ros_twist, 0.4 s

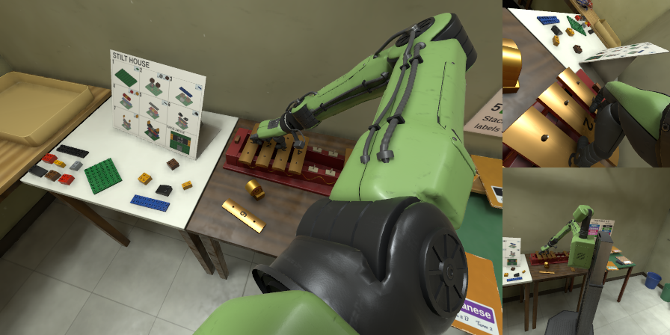R 435 -485 80, 10 -20 -97, 89 47 -1, 30, tips 15 16 108, 16 77 107, 6 43 74, -10 40 66. Base. Head -46 53. Camera 100 -53 670, 42 -44 -79, -72 -70 0

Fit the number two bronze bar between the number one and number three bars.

twist: {linear: {x: 0.005, y: -0.006, z: 0.050}, angular: {x: 0.01, y: -0.01, z: 0.00}}
gripper: {position: 0.048}
thumb: {thumb_x: 0.003, thumb_y: -0.002, thumb_z: 0.000}
index: {index_x: 0.000, index_y: 0.003, index_z: 0.000}
middle: {middle_x: 0.000, middle_y: 0.000, middle_z: 0.000}
ring: {ring_x: 0.000, ring_y: 0.000, ring_z: 0.000}
cmd_vel: {linear: {x: 0.000, y: 0.000}, angular: {z: 0.000}}
head: {pan: 0.00, tilt: 0.00}
